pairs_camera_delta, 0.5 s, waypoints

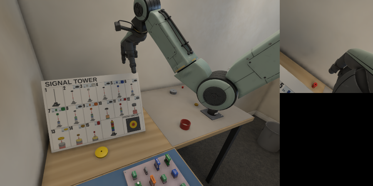R -55 -133 645, -4 87 50, -41 -47 78, 83, tips 19 -13 147, 20 125 148, 8 53 95, -14 49 82. Base. Camera 515, 4 -87 -50

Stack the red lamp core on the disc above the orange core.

position x=+33 y=-1 z=+18 rotation rx=-2.1 ry=-1.7 rz=+3.8 grip=-18 thumb thumb_x=+0 thumb_y=+13 thumb_z=+1 index index_x=+0 index_y=-16 index_z=+2 middle middle_x=+0 middle_y=+0 middle_z=-5 ring ring_x=+0 ring_y=+0 ring_z=-2
